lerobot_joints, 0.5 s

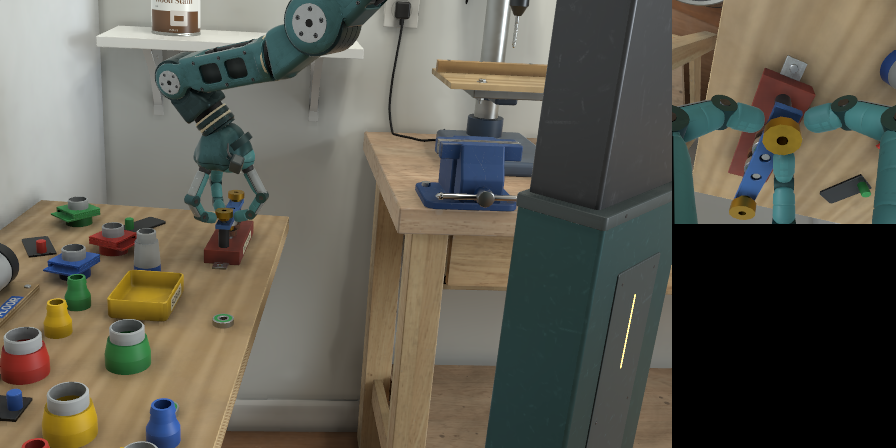R joints -19 36 38 -10 -113 -15, 469 117 73, 0 0 -100, 83 56 0, 35, tips 0 -26 136, 23 13 136, -22 13 136. Torso joints 828. Base. Camera -500 880 501, 65 -69 -33, -72 -70 6
{"j1.pos": -19.3, "j2.pos": 36.4, "j3.pos": 38.0, "j4.pos": -10.2, "j5.pos": -113.0, "j6.pos": -15.4, "grip.pos": 24, "thumb_x.pos": 0.0, "thumb_y.pos": -25.9, "thumb_z.pos": 136.4, "index_x.pos": 22.7, "index_y.pos": 13.1, "index_z.pos": 136.0, "middle_x.pos": -22.3, "middle_y.pos": 12.8, "middle_z.pos": 136.1, "t1.pos": 827.6, "forward.pos": 0.0, "left.pos": 0.0, "turn_left.pos": 0.0}

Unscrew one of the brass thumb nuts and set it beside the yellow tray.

{"j1.pos": -9.9, "j2.pos": 30.4, "j3.pos": 49.4, "j4.pos": 27.6, "j5.pos": -109.0, "j6.pos": 45.7, "grip.pos": 24, "thumb_x.pos": 0.0, "thumb_y.pos": -25.8, "thumb_z.pos": 136.4, "index_x.pos": 22.3, "index_y.pos": 12.3, "index_z.pos": 136.2, "middle_x.pos": -22.5, "middle_y.pos": 12.9, "middle_z.pos": 136.3, "t1.pos": 827.6, "forward.pos": 0.3, "left.pos": 0.0, "turn_left.pos": 0.0}
